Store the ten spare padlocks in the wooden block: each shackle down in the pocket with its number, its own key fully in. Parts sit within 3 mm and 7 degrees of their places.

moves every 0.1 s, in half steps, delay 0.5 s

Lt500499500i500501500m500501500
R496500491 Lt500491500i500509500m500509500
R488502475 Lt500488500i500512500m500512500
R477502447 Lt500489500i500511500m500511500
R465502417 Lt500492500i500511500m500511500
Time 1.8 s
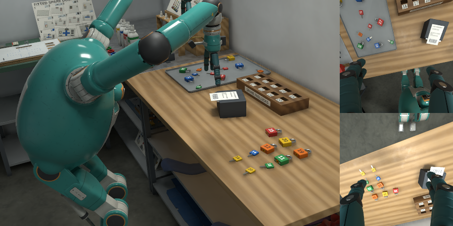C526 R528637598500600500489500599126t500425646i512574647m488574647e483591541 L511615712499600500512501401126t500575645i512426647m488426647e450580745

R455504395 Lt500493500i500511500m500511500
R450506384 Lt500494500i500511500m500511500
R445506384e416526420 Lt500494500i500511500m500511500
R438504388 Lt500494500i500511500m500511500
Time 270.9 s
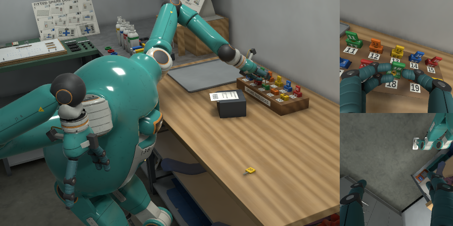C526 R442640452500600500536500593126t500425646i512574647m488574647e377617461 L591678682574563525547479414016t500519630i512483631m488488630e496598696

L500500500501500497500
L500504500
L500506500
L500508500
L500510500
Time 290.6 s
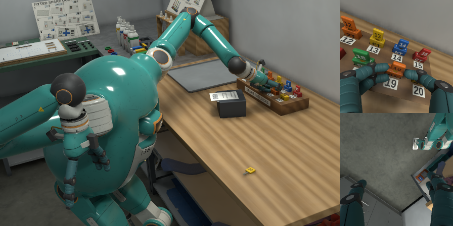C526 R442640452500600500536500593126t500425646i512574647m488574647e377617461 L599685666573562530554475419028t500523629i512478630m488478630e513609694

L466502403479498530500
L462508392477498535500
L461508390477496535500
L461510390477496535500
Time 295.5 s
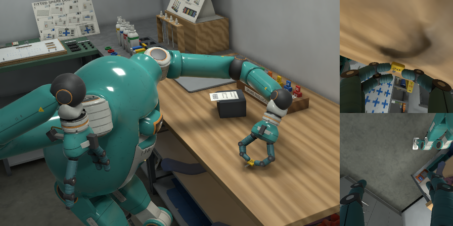C526 R442640452500600500536500593126t500425646i512574647m488574647e377617461 L555695549455583466575514436017t500519630i512482631m488486630e556645639

L550478607520504462500i500503498
L548478606521506464500
L548478606522506463500t500498499
L549478605522504463500i500503499
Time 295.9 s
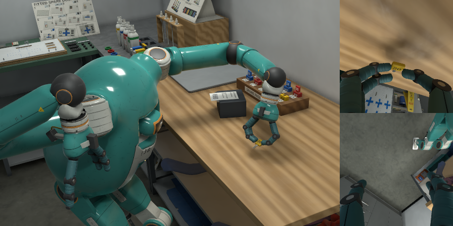C526 R442640452500600500536500593126t500425646i512574647m488574647e377617461 L564690569476594477576503435018t500519630i512483631m488486630e554636650

L548480606522504463500m500499500
L550480607522504463500
L550478607521504464500
L548480606522504463500
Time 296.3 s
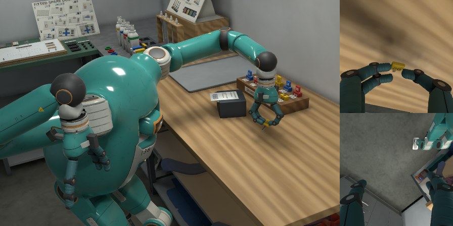C526 R442640452500600500536500593126t500425646i512574647m488574647e377617461 L576685593504600492573491432017t500519629i512482631m488486629e548626665

L548480606522502463500
L549482605523502465500
L549484603523504465500
L544488599522502467500
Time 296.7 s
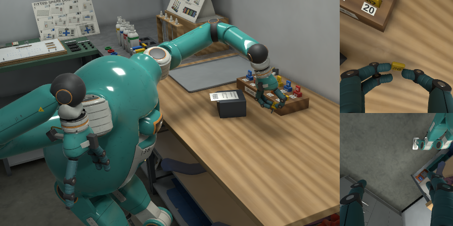C526 R442640452500600500536500593126t500425646i512574647m488574647e377617461 L589679620535593509566482427018t500519630i512482631m488486630e535619680

L536498580519502474500m500501500
L527510558513502481500
L514516531507500488500
L506516513
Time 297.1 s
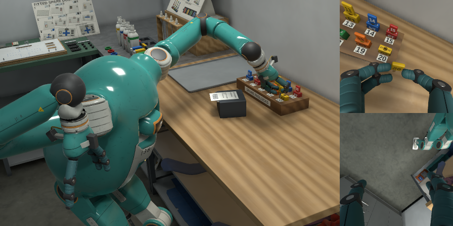C526 R442640452500600500536500593126t500425646i512574647m488574647e377617461 L599675640556580521560479423018t500519630i512482631m488485630e526615687

hold
hold
hold
hold
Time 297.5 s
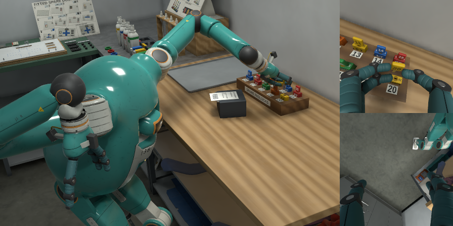C526 R442640452500600500536500593126t500425646i512574647m488574647e377617461 L607675656570566529554478419017t500519630i512482631m488486629e519613691

hold
L497502493502504499500
L493504486501508497500
L491508480502510495500
L491510476504512494500
L492508479503510496500
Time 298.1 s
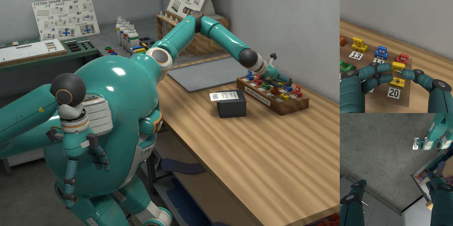C526 R442640452500600500536500593126t500425646i512574647m488574647e377617461 L607676657571564530554478419017t500519630i512482631m488486629e520613691

L495506489
L498504496
hold
hold
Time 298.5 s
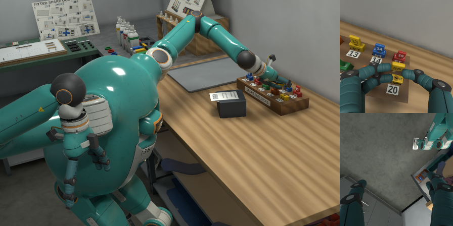C526 R442640452500600500536500593126t500425646i512574647m488574647e377617461 L606677654573562527550478416017t500519630i512482631m488486629e519613692

hold
hold
L502502499499500498500
L502504499
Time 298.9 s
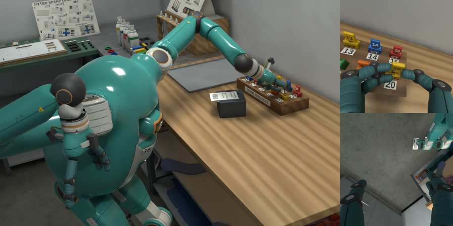C526 R442640452500600500536500593126t500425646i512574647m488574647e377617461 L605678651575561524546478414017t500519630i512482631m488486629e520614691

L503506501
L501508502
L500510500
L499512498502502499500
L500512500
L500512500
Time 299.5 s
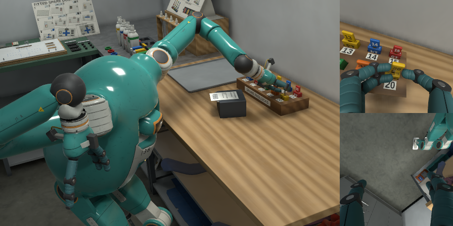C526 R442640452500600500536500593126t500425646i512574647m488574647e377617461 L605679651576561524545477414017t500519630i512482631m488486629e520614691

L500512500
L498512501500502500500
L498510501
L499508498i500502500
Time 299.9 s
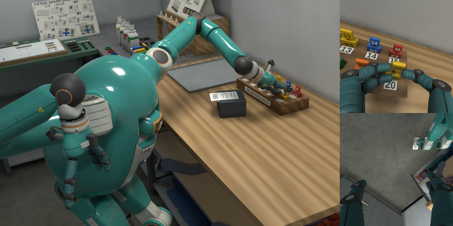C526 R442640452500600500536500593126t500425646i512574647m488574647e377617461 L605681651576560524545478413017t500519630i512482631m488486629e521615691

L499506498t500498501i500501501m500500501
L500504500t500499500i500501500
Lt500497499i500502499m500502500
Lt500499500i500501500m500500501
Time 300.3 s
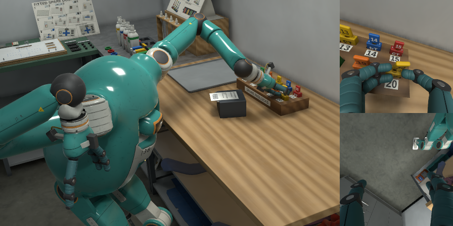C526 R442640452500600500536500593126t500425646i512574647m488574647e377617461 L605683651576560524544478413015t500517629i512484630m488486629e521616691

Li500500501
Lm500499500
hold
hold
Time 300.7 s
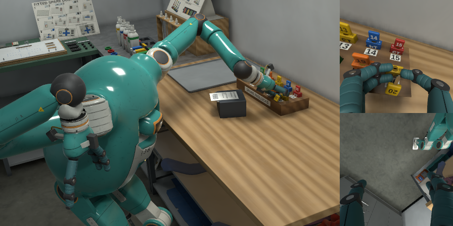C526 R442640452500600500536500593126t500425646i512574647m488574647e377617461 L605685651577560523544478413013t500516629i512486630m488486630e522616691

hold
hold
hold
Lt500508500i500492499m500492500
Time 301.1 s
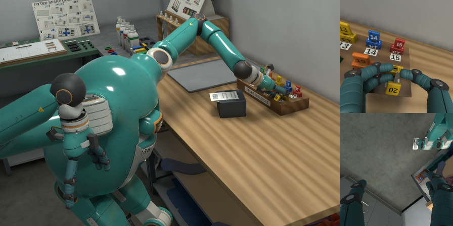C526 R442640452500600500536500593126t500425646i512574647m488574647e377617461 L605685651577560523544478413012t500515629i512486631m488486631e522616691

Lt500510501i500490500m500490501
Lm500492500
Lt500504500i500496500
hold
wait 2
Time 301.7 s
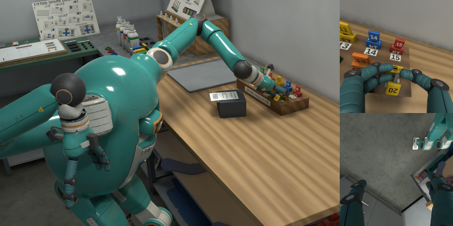C526 R442640452500600500536500593126t500425646i512574647m488574647e377617461 L605685651577560523544478413015t500516629i512485631m488485630e522616691

hold
hold
hold
hold
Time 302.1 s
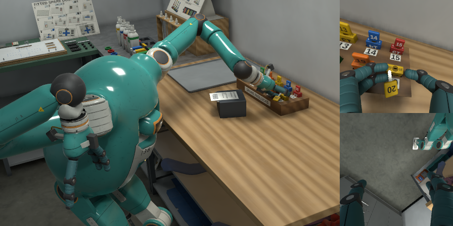C526 R442640452500600500536500593126t500425646i512574647m488574647e377617461 L605685651577560523544478413031t500525629i512477631m488477630e522616691

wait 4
L501500502500494500500
L500500504500488500500
L501500506500484500500
L501498506500484500500
L500498504500484500500
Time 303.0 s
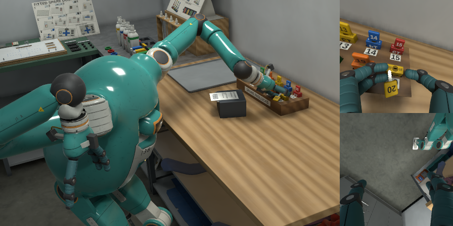C526 R442640452500600500536500593126t500425646i512574647m488574647e377617461 L605685651577560523544478413031t500525629i512477631m488477630e522616691

L500498504500486500500
L502496504502492499500
L501492502
L500484500
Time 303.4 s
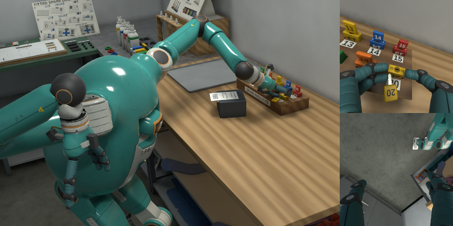C526 R442640452500600500536500593126t500425646i512574647m488574647e377617461 L605685652574560530552478417031t500525629i512477631m488477630e523618690

L500478500
L500470500
L500464500
L500464500
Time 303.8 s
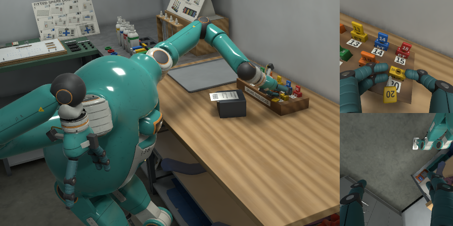C526 R442640452500600500536500593126t500425646i512574647m488574647e377617461 L605684653572560536558478422031t500525629i512477631m488477630e526620689

L500472500
L500484500
hold
hold
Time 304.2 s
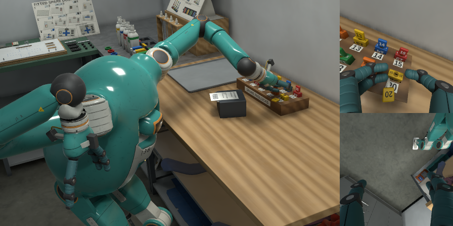C526 R442640452500600500536500593126t500425646i512574647m488574647e377617461 L605678653572560536558478422031t500525629i512477631m488477630e525618689

hold
L500500500507506506500i500499500m500499500
L500500500517514512500
L497502499532526520500
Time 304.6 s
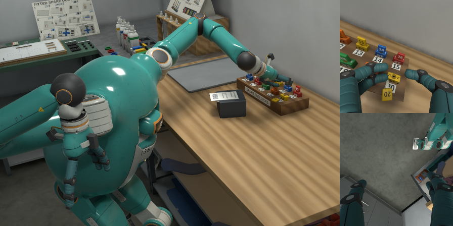C526 R442640452500600500536500593126t500425646i512574647m488574647e377617461 L605673653572560536558478422031t500525629i512477631m488477630e523616690

L494504496545540530500
L494504496555548536500
L492502497558552539500
L492502497559556541500
L492502497557558542500
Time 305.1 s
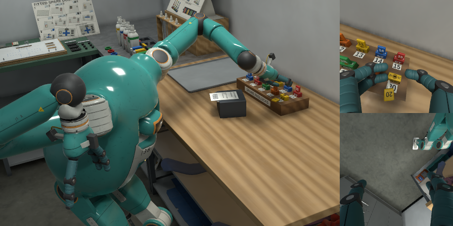C526 R442640452500600500536500593126t500425646i512574647m488574647e377617461 L605673653571561536555485418031t500525629i512476631m488476630e523616690

L494504496557558542500
L494504496557558542500
L492504497555558541500
L493502499553560541500
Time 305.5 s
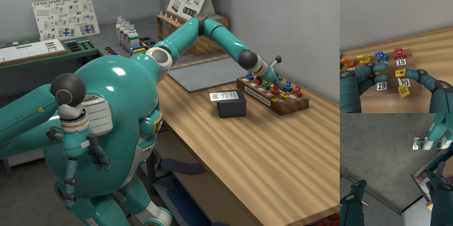C526 R442640452500600500536500593126t500425646i512574647m488574647e377617461 L603674652567564538522531408032t500525629i512476631m488476630e524616689

L492502497551562542500
L492504497552562544500
L492504497552562544500
L494504496549562543500
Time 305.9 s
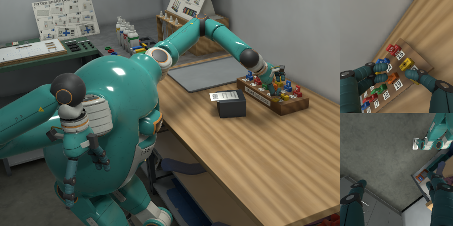C526 R442640452500600500536500593126t500425646i512574647m488574647e377617461 L602675652562568539469566432032t500525629i512476631m488476630e525616688

L494504496546562542500
L495508498541560540500e506492493
L495516498533550533500e507496492
L495520498524536524500
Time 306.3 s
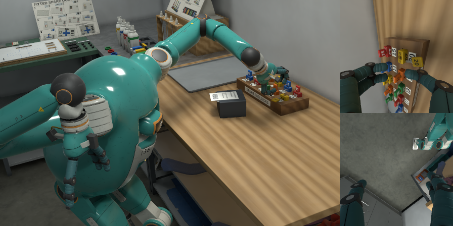C526 R442640452500600500536500593126t500425646i512574647m488574647e377617461 L600676651556572540427566484032t500525629i512476631m488476630e526617688

L496524500513520514500
L500518500504508505500
hold
L500502500
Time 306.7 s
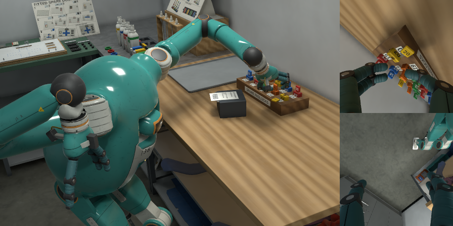C526 R442640452500600500536500593126t500425646i512574647m488574647e377617461 L598677651551576541417531545032t500525629i512476631m488476630e528616686

hold
hold
hold
L498506501
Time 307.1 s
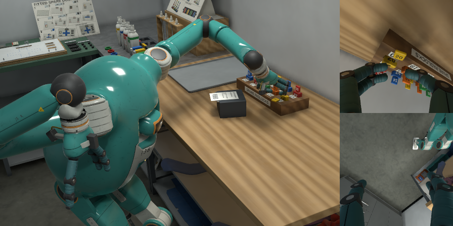C526 R442640452500600500536500593126t500425646i512574647m488574647e377617461 L597682650549577541421519558032t500525629i512476631m488476630e529617686

L497512499501498502500
L497518499
L497522499500498500500
L497520499
L499516498t500496500i500504500m500504500
L500512500t500495500i500510500m500510500
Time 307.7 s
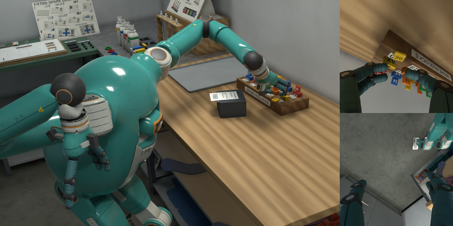C526 R442640452500600500536500593126t500425646i512574647m488574647e377617461 L597682651549577541421519558032t500525629i512476631m488476630e529618686

L500508500i500505500m500505500
L500504500500498500500t500497500i500505500m500505500
Lt500503500i500501500m500501500
Lt500501499i500502499m500502499
